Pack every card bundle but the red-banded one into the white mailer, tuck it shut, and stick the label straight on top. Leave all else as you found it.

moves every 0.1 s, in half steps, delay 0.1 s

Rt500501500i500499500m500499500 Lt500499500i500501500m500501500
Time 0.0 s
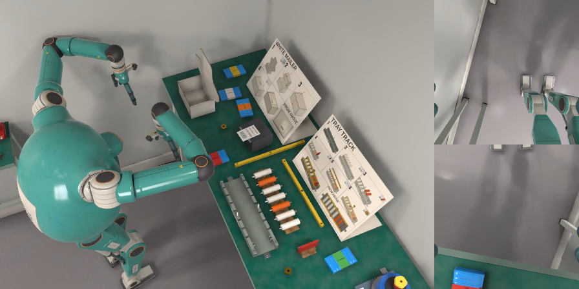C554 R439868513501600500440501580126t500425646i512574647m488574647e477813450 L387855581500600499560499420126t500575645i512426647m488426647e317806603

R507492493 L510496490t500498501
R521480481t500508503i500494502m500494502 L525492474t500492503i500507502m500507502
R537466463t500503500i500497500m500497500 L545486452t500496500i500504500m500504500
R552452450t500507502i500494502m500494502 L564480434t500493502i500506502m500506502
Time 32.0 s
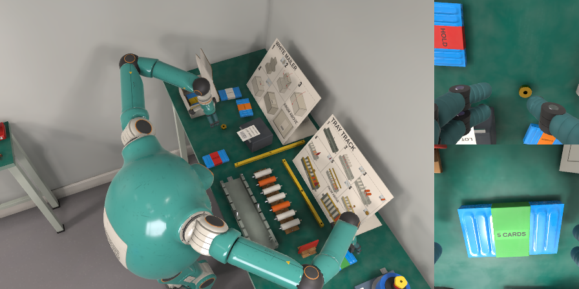C554 R607893396507598484590500543123t500429645i512570647m488570647e557815351 L484866547514599506461500592029t500525645i512479646m488478646e406798565

Lt500499500i500501500m500501500
Lt500501501i500497501m500498501
Lm500496501
hold
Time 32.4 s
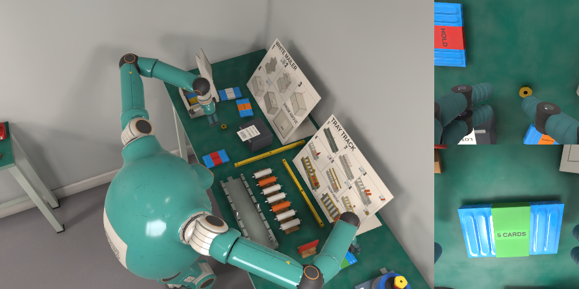C554 R607893396507598484590500543123t500429645i512570647m488570647e557815351 L484866547514599506461500592029t500524645i512478647m488477647e406798565

hold
R501502501
R504506501
R506508503501502501500
R506510503
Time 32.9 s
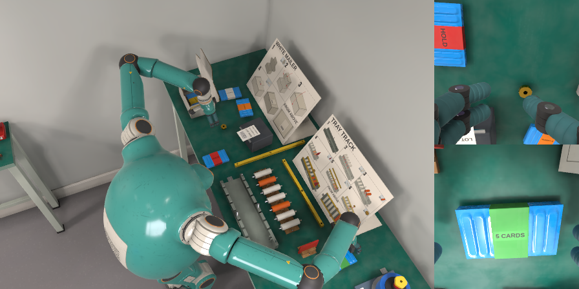C554 R608894397507598484591500542123t500429645i512570647m488570647e557816352 L484866547514599506461500592030t500524645i512477647m488477647e406798565

R507510504
R506510503
R503510500
R501510499
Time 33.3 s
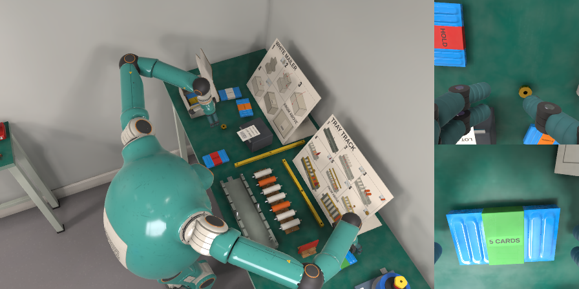C554 R609896397507599484591501542123t500429645i512570647m488570647e558817353 L484866547514599506461500592030t500524645i512477647m488477647e406798565

R500512500
R500512500
R500512500
R500510500
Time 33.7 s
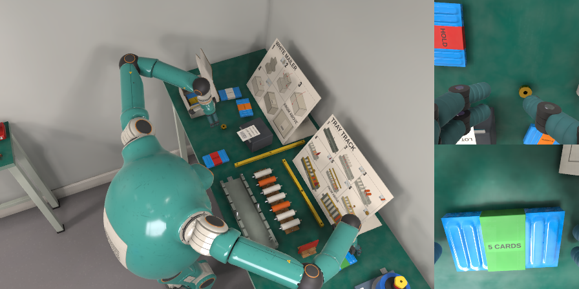C554 R609898397507599484591501542123t500429645i512570647m488570647e558819353 L484866547514599506461500592030t500524645i512477647m488477647e406798565

R499510501
R500510500
R500512500
R500500500
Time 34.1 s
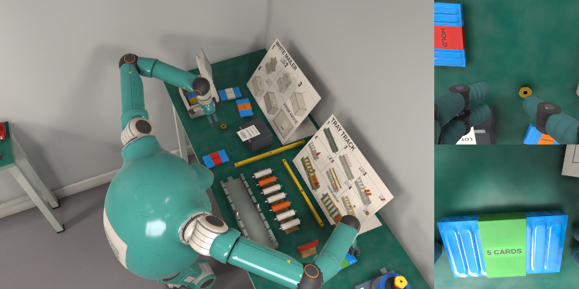C554 R609900397508599485591499542123t500429645i512569646m488570647e558819353 L484866547514599506461500592030t500524645i512477647m488477647e406798565

hold
hold
hold
hold
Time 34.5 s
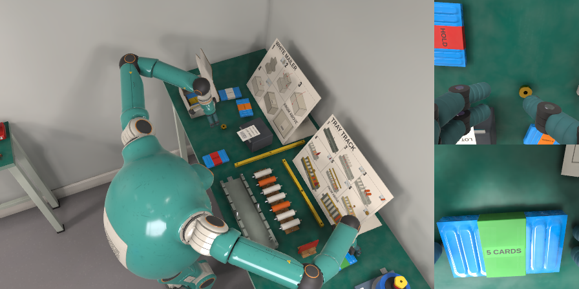C554 R609900397507599485591500542123t500429645i512570647m488570647e558819353 L484866547514599506461500592030t500524645i512477647m488477647e406798565

hold
R500500500500500500500t500509500i500492500m500492500
Rt500514500i500488500m500488500
Ri500488500m500489500
Rt500500501i500497500m500499500
